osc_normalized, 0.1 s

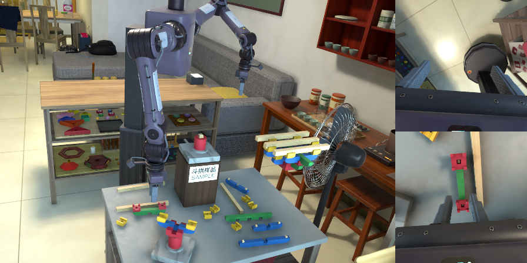R 116 -513 82, 0 0 -100, -40 92 0, 31. L 399 331 290, 0 0 -100, 0 -100 0, 110. Base. Camera 357 -1580 854, -8 91 -41, 99 14 10

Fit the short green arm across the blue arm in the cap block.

[0.005, 0.007, -0.034, 0.000, 0.000, 0.000, 0.43, 0.000, 0.000, 0.000, 0.000, 0.000, 0.000, -1.00, 0.000, 0.000, 0.000]
